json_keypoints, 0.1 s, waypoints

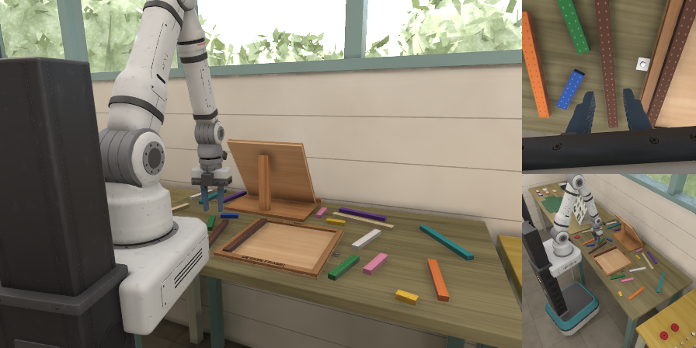R 391 -38 98, 0 0 -100, 3 -100 0, 34. Base. Camera -539 -412 440, 94 23 -24, 23 -97 -2
{"arm": {"points": [391.7, -38.2, 218.4, 390.3, -11.2, 98.3, 391.8, -65.6, 98.4]}, "base": [0.0, 0.0, 0.000]}

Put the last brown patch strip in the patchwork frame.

{"arm": {"points": [392.5, -37.7, 160.9, 391.3, -10.7, 40.8, 392.8, -65.1, 40.9]}, "base": [0.1, 0.0, 0.000]}
